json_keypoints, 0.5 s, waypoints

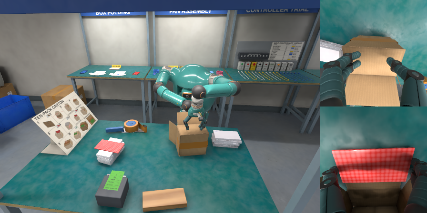R 469 186 16, 5 4 -100, -67 74 0, 126, tips 0 -87 138, 12 87 139, -12 86 139. L 603 299 202, -9 -6 -99, 66 -75 -2, 60, tips 0 39 146, 12 -37 147, -12 -38 146. Base. Camera 1373 611 765, -72 -52 -46, -58 81 -1
{"right": {"points": [464.0, 181.3, 135.7, 518.6, 131.8, 16.1, 420.3, 239.9, 15.8], "thumb": [0.0, -87.4, 138.2], "index": [11.5, 86.8, 138.6], "middle": [-11.5, 86.4, 139.4]}, "left": {"points": [614.1, 305.4, 321.8, 629.7, 268.8, 201.8, 577.2, 328.6, 203.1], "thumb": [0.0, 39.1, 145.7], "index": [11.5, -37.5, 146.8], "middle": [-11.5, -37.6, 146.4]}, "base": [0.0, 0.0, 0.000]}

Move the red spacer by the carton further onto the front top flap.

{"right": {"points": [464.9, 182.0, 125.3, 519.1, 132.3, 5.6, 420.0, 239.7, 5.3], "thumb": [0.0, -75.9, 144.0], "index": [11.5, 78.4, 142.8], "middle": [-11.5, 78.4, 143.4]}, "left": {"points": [614.5, 305.8, 321.7, 630.1, 268.5, 201.7, 576.9, 329.1, 203.0], "thumb": [0.0, 39.1, 145.6], "index": [11.5, -38.3, 147.1], "middle": [-11.5, -38.0, 146.5]}, "base": [0.2, 0.0, 0.000]}
